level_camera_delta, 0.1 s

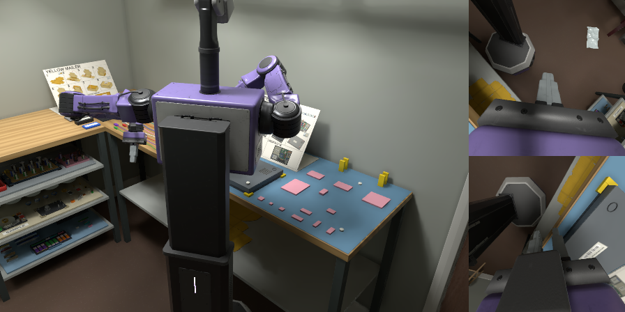R -124 759 1392, 0 100 0, 6 0 100, 23. L -439 760 1464, -4 83 -56, -100 -1 7, 0. Base. Camera 840, 0 45 89, 100 -1 0

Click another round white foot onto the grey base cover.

R522501501500502500505 L499500500 B500500500
